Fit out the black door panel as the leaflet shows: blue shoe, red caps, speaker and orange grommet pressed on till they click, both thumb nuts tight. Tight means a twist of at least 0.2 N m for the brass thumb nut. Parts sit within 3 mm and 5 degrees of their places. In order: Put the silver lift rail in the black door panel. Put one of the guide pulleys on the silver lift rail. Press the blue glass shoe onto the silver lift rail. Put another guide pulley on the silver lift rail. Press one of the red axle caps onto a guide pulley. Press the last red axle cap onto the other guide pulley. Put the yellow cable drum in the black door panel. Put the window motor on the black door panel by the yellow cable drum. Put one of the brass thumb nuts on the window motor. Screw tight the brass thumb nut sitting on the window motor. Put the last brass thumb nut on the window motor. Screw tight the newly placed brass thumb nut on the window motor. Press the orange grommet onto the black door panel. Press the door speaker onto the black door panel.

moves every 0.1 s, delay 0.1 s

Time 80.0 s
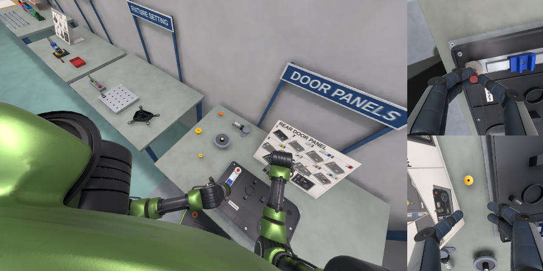C558 R589699320500600500428500431043t500469645i512530647m488530646e552656226 L516707282500600500584500555007t500513645i512488646m488489646e417651257

hold
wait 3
L500504499503500500500
L499508498506500501500
L499511498
L499511498
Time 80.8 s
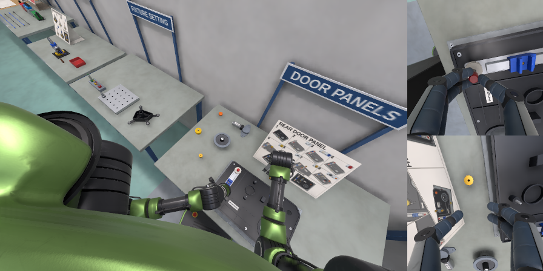C558 R589699320500600500428500431043t500469645i512530647m488530646e552656226 L516709282499600504584499555007t500513645i512488646m488489646e416651258

L500510499
L500509499
L500506499
hold
hold
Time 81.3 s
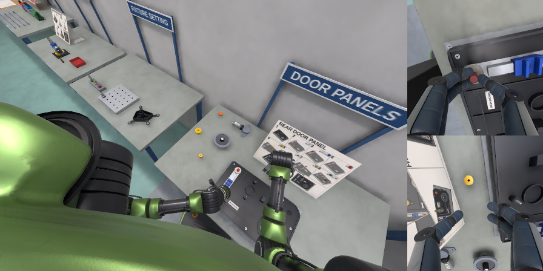C558 R589699320500600500428500431043t500469645i512530647m488530646e552656226 L516712282499600505584498555007t500513645i512488646m488489646e417651258

hold
Lt500496498i500503499m500503499
L499500499t500499500i500500501m500500501
L499499499t500501500i500498500m500498500
Lt500503500i500497500m500497500
L499498499t500504500i500496500m500496500
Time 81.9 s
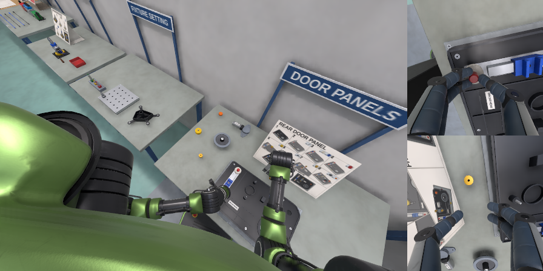C558 R589699320500600500428500431043t500469645i512530647m488530646e552656226 L516712282499600505584498555011t500515645i512487646m488487646e416651258

L500497499t500505500i500495500m500494500
L500493499i500495500
L500490499t500503500i500497500
L500488500498501499500
L499490500496501499500
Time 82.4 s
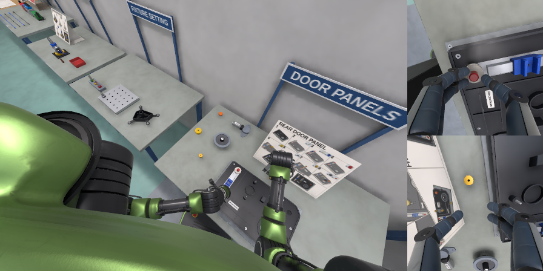C558 R589699320500600500428500431043t500469645i512530647m488530646e552656226 L516710282499600505584498555022t500520645i512481646m488481646e416651258

L499494500496500499500
L499496499497500499500
L499498499
hold
hold
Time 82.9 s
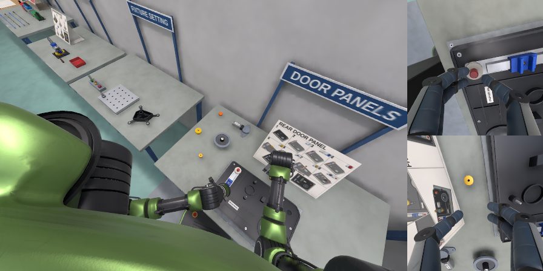C558 R589699320500600500428500431043t500469645i512530647m488530646e552656226 L516707282500600501584499554022t500521645i512481646m488481646e416650257

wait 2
Lt500496500i500505500m500504500
L500501499
Lt500496500m500504500
L500502499t500496500i500505500m500504500
Lt500496500i500505500m500504500
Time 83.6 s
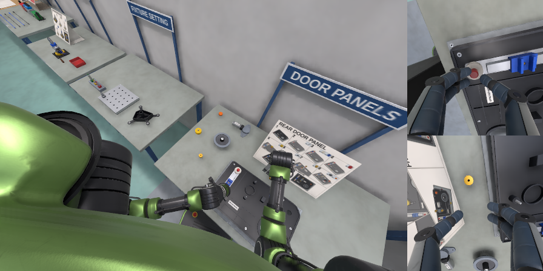C558 R589699320500600500428500431043t500469645i512530647m488530646e552656226 L516708282500600501584499554014t500516645i512486646m488485646e416650257

L499502499t500496500i500505500m500504500
Lt500496500i500505500m500505500
L499502499t500496500i500505500m500505500
L500504499t500496500i500505500m500505500
L499508499t500496500i500504500m500505500
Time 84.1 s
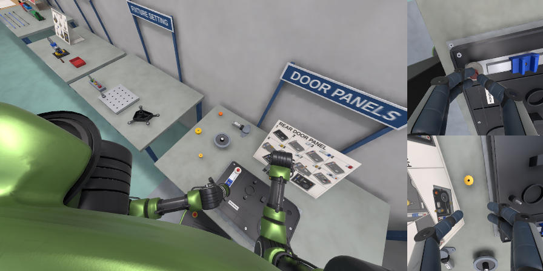C558 R589699320500600500428500431043t500469645i512530647m488530646e552656226 L515709282500600501584500554001t500510645i512493647m488491647e416650257

L499510499t500496500i500500499m500499500
L499512498t500495498i500506498m500505498
L499515498t500482490i500516492m500516492
L498517498t500471480i500526486m500526486
L498518498t500469478i500529484m500528484
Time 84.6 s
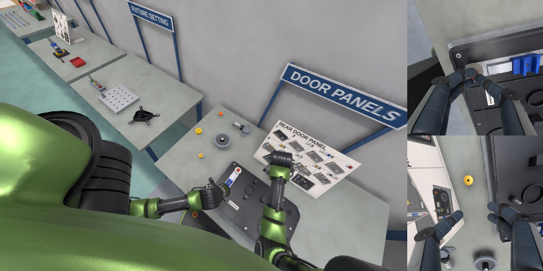C558 R590699320500600500428500431043t500469645i512530647m488530646e553656226 L516710283501600501584499554000t500507644i512493646m488492647e416650257

Lm500528483
hold
hold
L499510499t500472482i500525487m500525486
L500504499t500487492i500511494m500511493
L500499499t500506500i500494500m500495499
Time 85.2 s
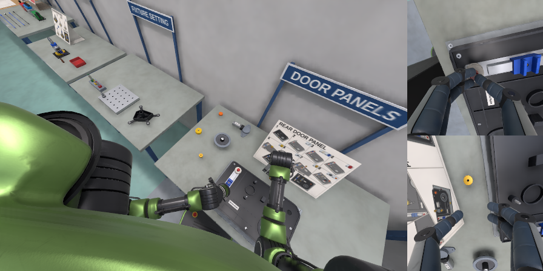C558 R590699320500600500428500431043t500469645i512530647m488530646e553656226 L516710283500600501584499555000t500508643i512493645m488492646e416650257

L500494499t500513502i500488501m500488500
L500492499t500515503i500486502m500487501
L500492499t500512502
Lt500504500i500496500m500497500
hold
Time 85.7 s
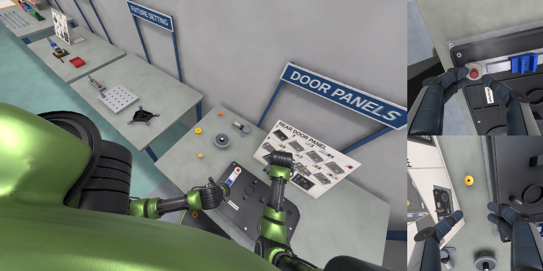C558 R589699320500600500428500431043t500469645i512530647m488530646e552656226 L516708282500600501584499554025t500522645i512480647m488480646e416650257

L500499499t500498500i500501500m500501500
Lt500499500
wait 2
R510500492500503500500 L498493505500498500500t500504500i500495500m500495500
R522500485500507500500 L496487513500495500500t500513500i500487500m500487500
R540500474500513500500 L491488533500488500500t500515500i500485500m500485500
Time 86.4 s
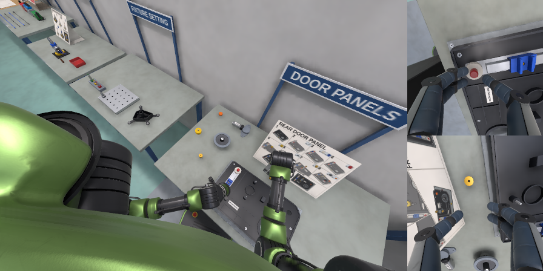C558 R593699317500600500425500434043t500469645i512530647m488530646e552656225 L515705285500600500582500557038t500528645i512473647m488473647e416650256

R553500466500518500500 L487495551500482500500t500511500
R562500461500520500500 L483502567500476500500
R562500460500520500500 L480505575500473500500
R553500466500517499500 L479505579501472500500
R540499474499513499500 L478505581501472501500
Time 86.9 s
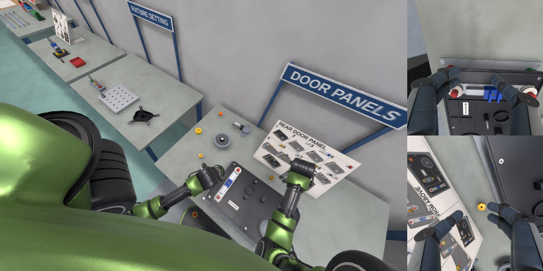C558 R616699304499600501411500455043t500469645i512530647m488530646e552656225 L508706312501600499559500581054t500536645i512465647m488465647e426652248

R524499484499508499500 L478505581501472501500
L478506581501471501500
L478506581501471500500
L478505581501471500500
L478505581501471501500
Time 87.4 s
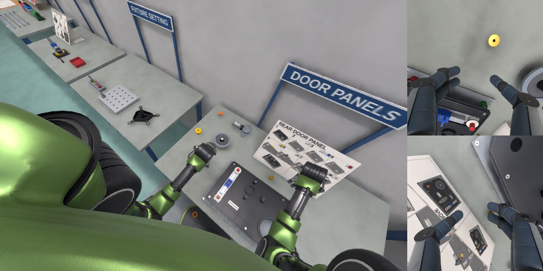C558 R620699301500600500408500460043t500469645i512530647m488530646e553656225 L500708344501600499523501597054t500536645i512465647m488465647e443656256

L478505581501472501500
L479505581501472501500
L479504581501472501500
L479504581501471501500
L479504580501471501500
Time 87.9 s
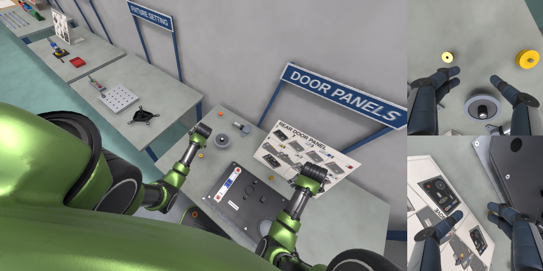C558 R620699300500600500408500460043t500469645i512530647m488530646e553656225 L491711377500600499484501599054t500536645i512465647m488465647e456655279

L480504577502472501500
L481504571502475501500
L486508552501482500500
L491511532501489500500
L496511514501494500500
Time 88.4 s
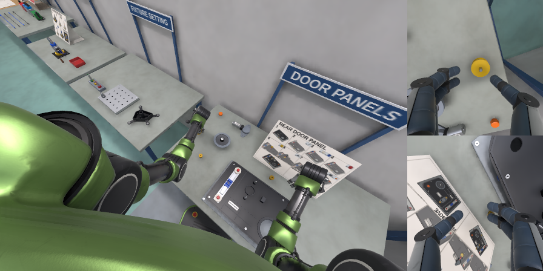C558 R620699300500600500408500460043t500469645i512530647m488530646e553656224 L485714399500600499458501591054t500536645i512465647m488465647e463646302

L499507505
L500504502
R500500499
L500501500
hold
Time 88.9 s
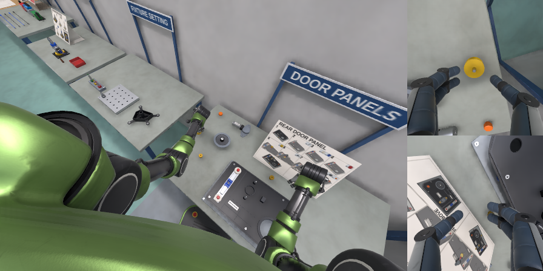C558 R620699300500600500408500460043t500469645i512530647m488530646e553656224 L485716401500600500456500590054t500536645i512465647m488465647e464645305

hold
hold
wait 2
L499506498
L498513497
L498519497
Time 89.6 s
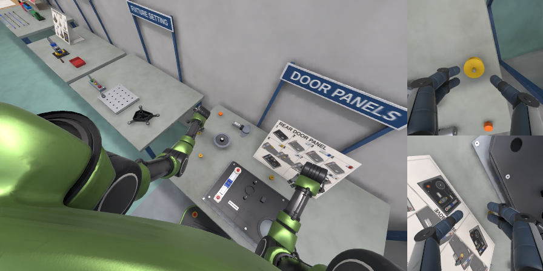C558 R620699300500600500408500460043t500469645i512530647m488530646e553656224 L485717401500600500456500590054t500536645i512465647m488465647e464645305

L499521498
L499520499
L500518499
L500512499
hold
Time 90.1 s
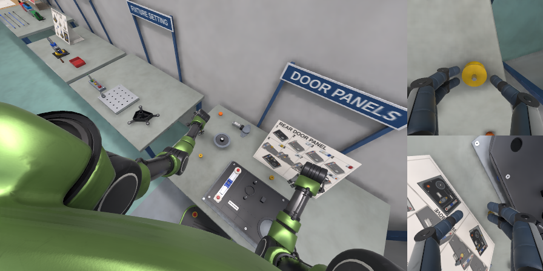C558 R620699300500600500408500460043t500469645i512530647m488530646e553656224 L485725400500600500456500590054t500536645i512465647m488465647e464644307

hold
L499500499
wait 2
Lt500495500i500505500m500505500
hold
Lt500495500i500505500m500505500
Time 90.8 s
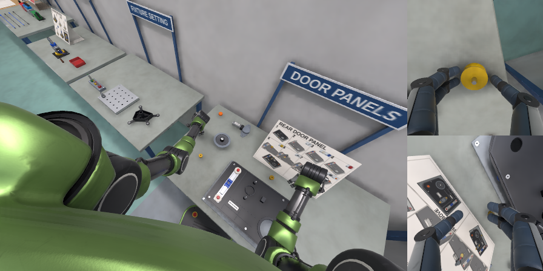C558 R620699300500600500408500460043t500469645i512530647m488530646e553656224 L485726400500600500456500590050t500534645i512467647m488467647e464644307

Lt500495500i500505500m500505500
Lt500495500i500505500m500505500
Lt500499500i500501500m500501500
Lt500494499i500504499m500504499
Lt500488497i500509498m500509498
L500499499t500484495i500512497m500512497
hold
L500493498t500485496i500513497m500514497
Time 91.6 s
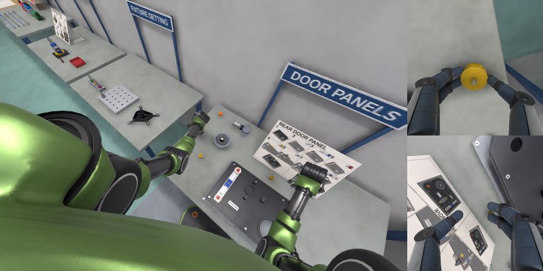C558 R620699300500600500408500460043t500469645i512530647m488530646e553656224 L485726400500600500456500590040t500528645i512471647m488471647e464644307

L501482497500499500500
L508475488500491500500
L520474471500477500500
L531478453499463499500
L540481442500454498500
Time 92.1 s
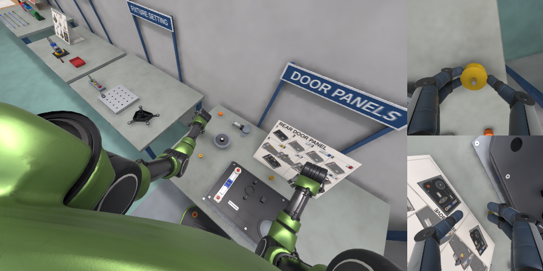C558 R620699300500600500408500460043t500469645i512530647m488530646e553656224 L490719393501600500439500580040t500528645i512471647m488471647e466646301

L543482436499449496500
L544483435499447492500
L543484434500447487500
L542484434501447481500
L542485432503447476500
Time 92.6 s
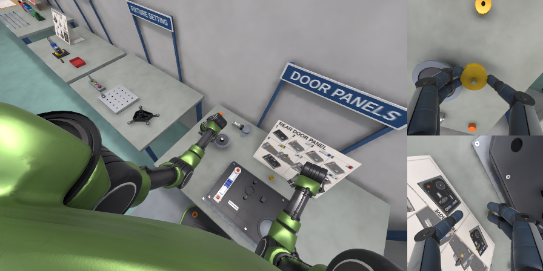C558 R620700300500600500408500460043t500469645i512530647m488530646e553656224 L505713371510599504404509527040t500528645i512471647m488471647e468650290

L542484432504448473500
L542484431503449472500
L542484432501450473500
L543485432496450476500
L544485433491451480500
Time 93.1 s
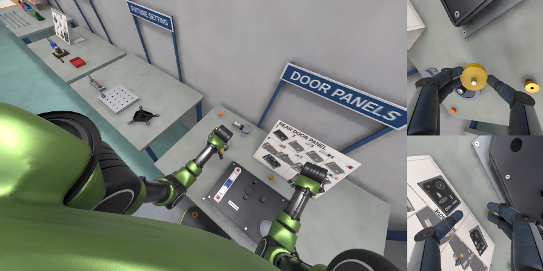C558 R620699301500600500408500460043t500469645i512530647m488530646e553656225 L526706343536589529422545456040t500528645i512471647m488471647e459655273

L544484433485451484500
L545484434481452488500
L545483434478451494500
L546483434475451499500
L547483434472450504500
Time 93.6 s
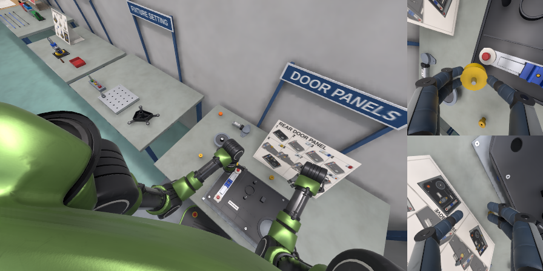C558 R620699301500600500408500460043t500469645i512530647m488530646e553656225 L544699317527591531477538410040t500528645i512471647m488471647e460655270

L547483435471449508500
L544492440472452510500
L537508449474459511500
L526521463479470509500
L514525479
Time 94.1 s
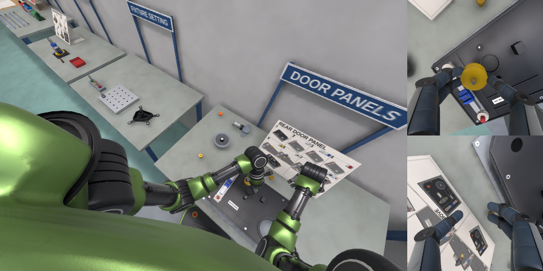C558 R620700301500600500408500460043t500469645i512530647m488530646e553656225 L558698296503600508530507405040t500528645i512471647m488471647e474652274

L505522491
L501515497
L499510499499499499500
L499505499
hold
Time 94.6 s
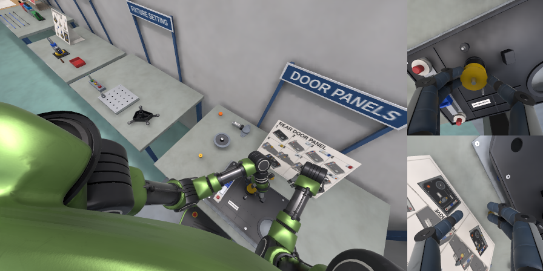C558 R620699301500600500408500460043t500469645i512530647m488530646e553656225 L561705292500600500539500408040t500528645i512471647m488471647e475652274

hold
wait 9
L498499500
hold
hold
L499505499
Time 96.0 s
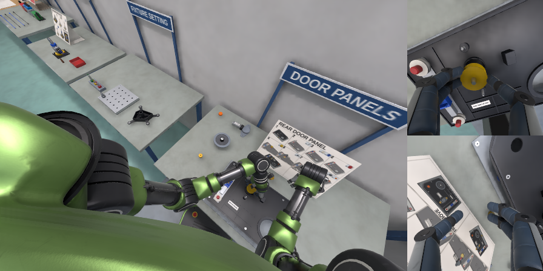C558 R620700301500600500408500460043t500469645i512530647m488530646e553656225 L561706292500600500540500408040t500528645i512471647m488471647e474652274

L499510499501500501500
L499513499
L499511500
L499509499
L499508500
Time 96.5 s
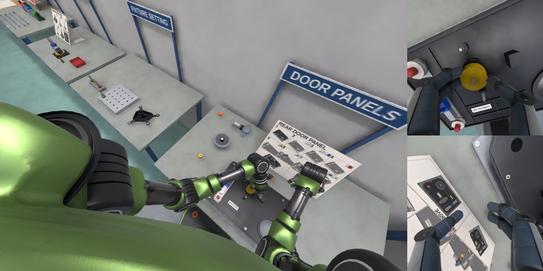C558 R620700301500600500408500460043t500469645i512530647m488530646e553656225 L561710292499600501540501408040t500528645i512471647m488471647e475652274

L499507499
L499508499
L499508499
L498508499
hold
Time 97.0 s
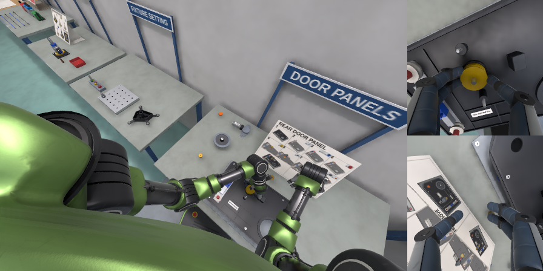C558 R620700301500600500408500460043t500469645i512530647m488530646e553656225 L561713292499600501540501408040t500528645i512472647m488471647e475652274

hold
hold
R498488498 Lt500493499i500507499m500507499
R495476495 L499501500t500499500i500500501m500500501
R486461485 Lt500501500i500498500m500498500
